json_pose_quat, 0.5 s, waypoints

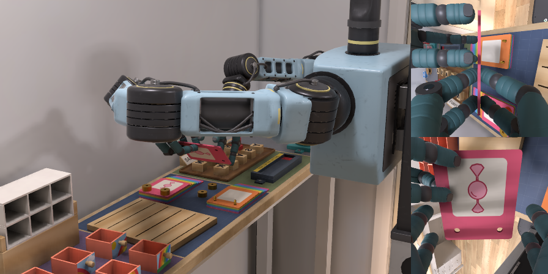R 378 19 988, -6 68 -73, 6 -73 -68, 102, tips 19 -59 131, 19 59 131, -19 59 131, -19 -59 132. L 430 63 1000, -24 -73 -64, -5 67 -74, 0, tips 19 5 130, 19 -6 130, -19 -6 131, -19 6 130. Base. Camera -336 1298 1455, 48 -83 -29, -87 -50 -1
{"right": {"position": [0.378, 0.019, 0.988], "rotation": [0.366, -0.930, -0.037, 0.019], "gripper": 0.102, "thumb": [0.019, -0.059, 0.131], "index": [0.019, 0.059, 0.131], "middle": [-0.019, 0.059, 0.131], "ring": [-0.019, -0.059, 0.132]}, "left": {"position": [0.430, 0.063, 1.000], "rotation": [0.123, -0.025, -0.906, 0.403], "gripper": 0.000, "thumb": [0.019, 0.005, 0.130], "index": [0.019, -0.006, 0.130], "middle": [-0.019, -0.006, 0.131], "ring": [-0.019, 0.006, 0.130]}, "base": [0.000, 0.000, 0.000]}

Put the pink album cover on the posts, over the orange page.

{"right": {"position": [0.377, 0.028, 0.979], "rotation": [0.366, -0.930, -0.037, 0.018], "gripper": 0.089, "thumb": [0.019, -0.052, 0.131], "index": [0.019, 0.052, 0.131], "middle": [-0.019, 0.052, 0.131], "ring": [-0.019, -0.052, 0.131]}, "left": {"thumb": [0.019, -0.024, 0.108], "index": [0.019, 0.035, 0.092], "middle": [-0.019, 0.036, 0.092], "ring": [-0.019, -0.035, 0.092]}}
